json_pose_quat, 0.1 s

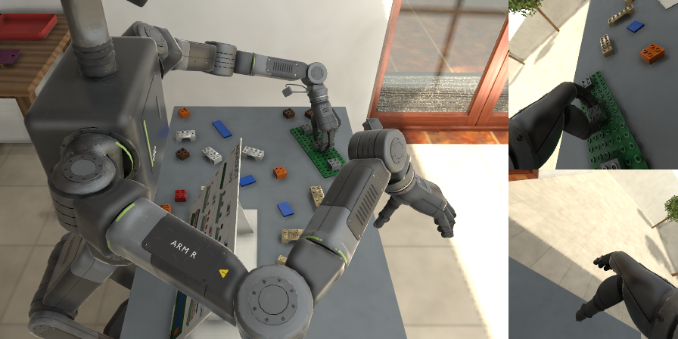R 567 -147 1047, 0 0 -100, 100 0 0, 96, tips 15 -12 123, 21 106 124, 4 106 125, -13 107 122, -28 104 102. L 490 404 787, 0 -1 -100, -40 92 -1, 27, tips 14 -28 123, 23 -69 125, 6 -69 125, -10 -43 56, -22 -42 51. Base. Camera 258 -676 1688, 1 73 -69, 100 -1 0
{"right": {"position": [0.567, -0.147, 1.047], "rotation": [0.001, 0.706, 0.708, 0.000], "gripper": 0.096, "thumb": [0.015, -0.012, 0.123], "index": [0.021, 0.106, 0.124], "middle": [0.004, 0.106, 0.125], "ring": [-0.013, 0.107, 0.122], "little": [-0.028, 0.104, 0.102]}, "left": {"position": [0.490, 0.404, 0.787], "rotation": [0.000, 0.203, -0.979, 0.004], "gripper": 0.027, "thumb": [0.014, -0.028, 0.123], "index": [0.023, -0.069, 0.125], "middle": [0.006, -0.069, 0.125], "ring": [-0.010, -0.043, 0.056], "little": [-0.022, -0.042, 0.051]}, "base": [0.000, 0.000, 0.000]}

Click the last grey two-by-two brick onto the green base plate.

{"right": {"position": [0.568, -0.146, 1.046], "rotation": [0.001, 0.706, 0.708, -0.001]}, "left": {"position": [0.490, 0.405, 0.786], "rotation": [0.003, 0.204, -0.979, 0.003], "gripper": 0.028, "thumb": [0.014, -0.026, 0.124], "index": [0.023, -0.070, 0.125], "middle": [0.006, -0.071, 0.125], "ring": [-0.010, -0.044, 0.056], "little": [-0.021, -0.041, 0.052]}}
